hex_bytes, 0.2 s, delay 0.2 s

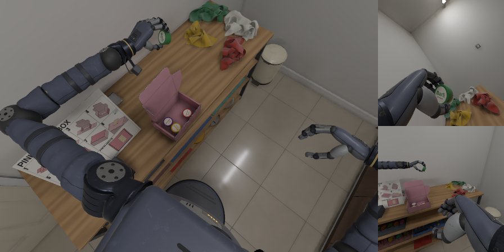R 349 550 141, -68 73 -2, -21 -17 96, 40, tips 15 19 124, 21 74 125, 4 75 126, -12 75 122, -27 77 110. L -122 506 561, 53 66 53, -45 75 -49, 47, tips 15 -16 124, 22 -77 125, 4 -79 126, -12 -72 121, -27 -75 109. Base. Camera 1749, -4 93 36, 100 4 0

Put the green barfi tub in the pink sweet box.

8008008008008008009378008008008008008008008008008008008008008008009DE9028336DC82D7D1AAF800800800800800800800800800800800800800800800800800800
